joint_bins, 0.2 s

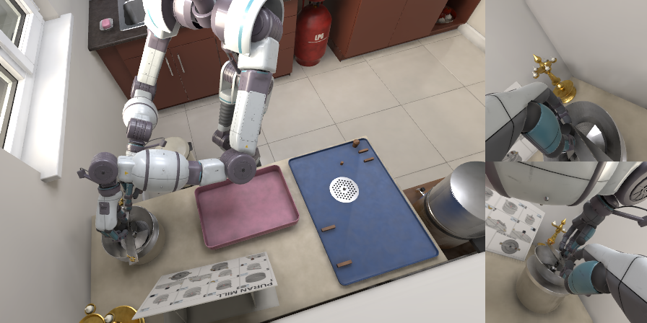R joints 41 25 -42 120 1 -65 38, 675 11 160, 40 13 -91, 87 26 42, 0, tips 45 96 117, 40 136 150, 8 50 80. L joints 63 15 -40 94 5 -105 63, 802 83 201, 1 1 -100, -86 -52 -1, 22, tips 21 -35 153, 30 -79 155, 6 -76 155. Torso joints 514. Base. Camera 752 675 1113, -37 -35 -86, -56 83 -9

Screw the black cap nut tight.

128 128 128 128 128 128 128 0 128 128 128 128 128 128 128 128 128 128 128 128 128 128 128 128 48 128 128 128 128 128 128 128 128 128 128 128 128 128
